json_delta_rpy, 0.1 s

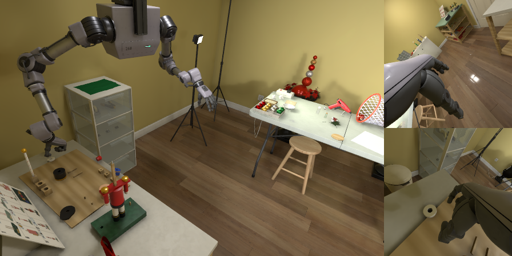R -2 -514 62, -3 -22 -97, -46 87 -18, 30, tips 15 16 108, 24 77 110, 5 43 74, -11 40 67, -27 38 60. L 306 344 239, 10 12 -99, -99 6 -9, 96, tips 15 12 123, 26 -105 124, 5 -106 125, -16 -106 122, -40 -102 103. Base. Camera 1222 -704 898, -60 62 -51, 68 73 7

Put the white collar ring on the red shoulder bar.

{"right": {"position": {"x": -5.1, "y": -0.7, "z": -5.6}, "rotation": {"roll": 0.3, "pitch": -0.6, "yaw": 1.0}}}
